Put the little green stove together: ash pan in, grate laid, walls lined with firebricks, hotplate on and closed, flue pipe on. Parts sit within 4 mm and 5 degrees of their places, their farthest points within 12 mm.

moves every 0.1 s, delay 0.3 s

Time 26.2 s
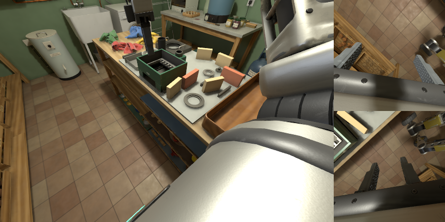C549 R490548354513598484518481403046e548492331 L399550266484597520591523465110e407477185 E462550

R524519528503530492500
R524520528503530492500e501516507
R524521528503529492500e499517507 L500500500
R523524528503529491500e494517507
R522525526503527491500e494520507
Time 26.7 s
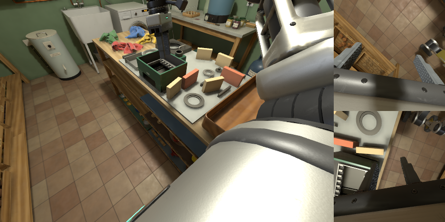C549 R503558369516597479461487409046e551501335 L399550266484597520591523465110e407477185 E462550

R515523519503520493500e495519506
R510519512502512496500
R505511506501505498500
hold
R499500500
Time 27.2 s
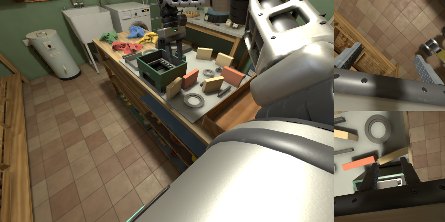C549 R514571381519595475424499436046e549511339 L399550266484597520591523465110e407477185 E462550

hold
hold
hold
hold
hold
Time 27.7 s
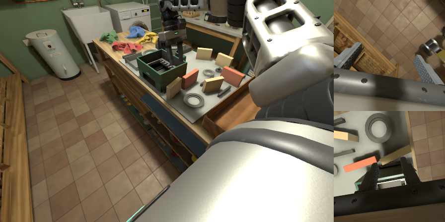C549 R515573382520595475422500437046e548512339 L399550266484597520591522465110e407477185 E462550

hold
B500500499
B500500497
L500500501 B500500496
B502500498
B507500500
L499500500 B515500500
B524500500
B533500500
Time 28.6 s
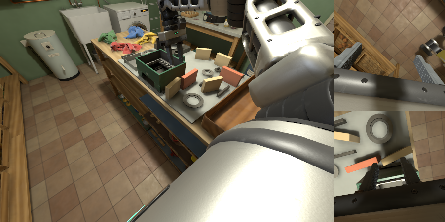C549 R514572382520595475422500437046e548512339 L399550266484597520591523465110e407477186 E462550

B541500500
B548500500
B554500500
B559500500
B563500499
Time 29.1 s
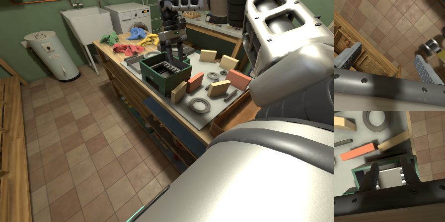C549 R514572382520595476422500437046e548512339 L399550266484597520591523465110e407477186 E462550

B567500499
B569500500
B571500500
B571500500
B570500499
